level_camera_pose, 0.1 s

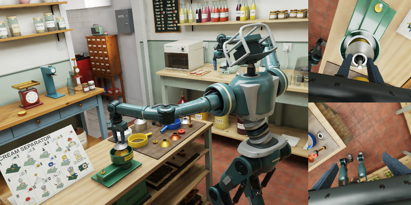R 454 472 1895, 0 100 0, 87 0 49, 110. L -261 694 1299, 0 100 0, -88 0 48, 37. Base. Camera 870, -3 35 94, 100 10 0
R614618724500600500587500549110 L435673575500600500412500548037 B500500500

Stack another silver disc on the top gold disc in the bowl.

L435678575500600500412500548028
